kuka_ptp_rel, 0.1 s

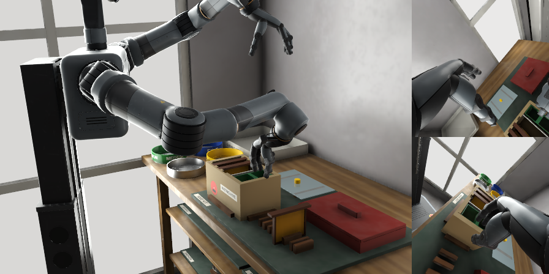R joints 48 59 -49 97 115 -75 -72, 518 -144 177, -3 10 -99, -32 94 11, 32, tips 17 23 124, 26 71 125, 6 71 125, -13 40 67. L joints 102 45 -58 80 -107 94 -126, 580 -9 519, 0 0 -100, -100 0 0, 96, tips 17 13 122, 29 -106 123, 6 -107 125, -18 -107 121. Torso joints 789. Base. Camera 218 -1350 659, 10 95 -29, 99 -12 -4

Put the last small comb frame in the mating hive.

R: PTP_REL {A1 -0.28, A2 0.36, A3 0.59, A4 -3.69, A5 0.80, A6 -2.16, A7 -3.57}
R: GRIP(32.4)
